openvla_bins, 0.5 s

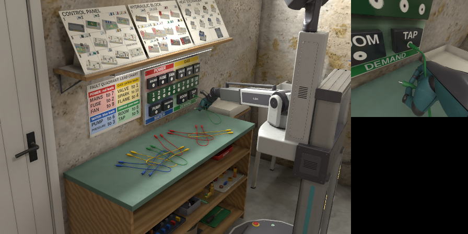R 163 -47 2743, -52 80 29, 4 -31 95, 0, tips 18 37 104, 19 60 104, 7 33 71, -8 29 65, -17 31 57. Base. Camera 1027, 2 -93 -37

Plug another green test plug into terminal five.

87 91 57 110 181 150 1 128 129 128 128 127 128 128 128 127 128 129 127 128 128 127 128 128 128
